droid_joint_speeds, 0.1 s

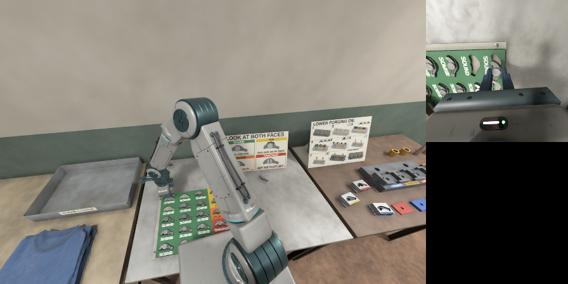R joints -16 44 24 114 -35 30 157, 435 266 55, 0 -1 -100, 100 -3 0, 19. Torso joints 571. Base. Camera 4 131 787, 71 -18 -68, -24 -97 0

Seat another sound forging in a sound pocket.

[-0.11, 0.07, -0.11, -0.01, -0.03, -0.09, 0.10, 1.00, 0.001, 0.000, 0.000, 0.00]
